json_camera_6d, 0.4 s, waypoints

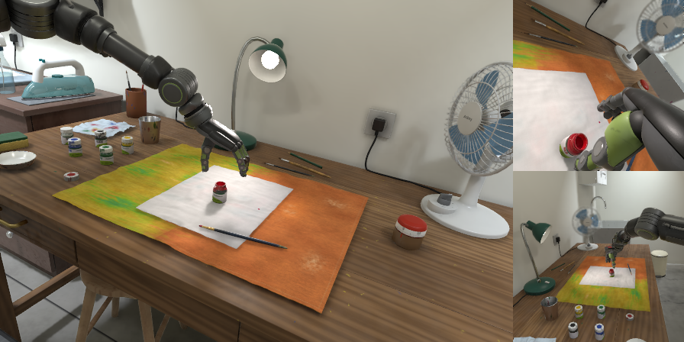R -78 -10 804, -10 91 40, 99 5 15, 72, tips 16 6 114, 25 94 112, 6 95 114, -11 95 111, -29 91 94. Camera 1162, 11 -91 -40
{"arm": {"position": [-0.078, -0.010, 0.804], "rotation": [-0.118, -0.407, 0.906, 0.987, 0.048, 0.151], "gripper": 0.072, "thumb": [0.016, 0.006, 0.114], "index": [0.025, 0.094, 0.112], "middle": [0.006, 0.095, 0.114], "ring": [-0.011, 0.095, 0.111], "little": [-0.029, 0.091, 0.094]}}

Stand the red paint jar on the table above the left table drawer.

{"arm": {"position": [-0.080, 0.001, 0.809], "rotation": [-0.118, -0.407, 0.906, 0.987, 0.048, 0.151], "gripper": 0.069, "thumb": [0.016, 0.008, 0.114], "index": [0.025, 0.091, 0.113], "middle": [0.006, 0.092, 0.114], "ring": [-0.011, 0.091, 0.111], "little": [-0.029, 0.094, 0.093]}}
